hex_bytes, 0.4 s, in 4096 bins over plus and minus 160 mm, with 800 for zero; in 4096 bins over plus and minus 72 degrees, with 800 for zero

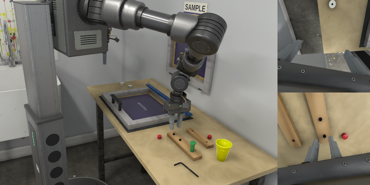R 177 543 964, 0 100 0, -90 0 -43, 26. L -214 430 1623, 0 100 0, 11 0 -99, 110. Base. Camera 602, 1 37 93, 100 -3 0

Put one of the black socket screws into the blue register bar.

7F3814988800800800C31800800800800800800000800800800
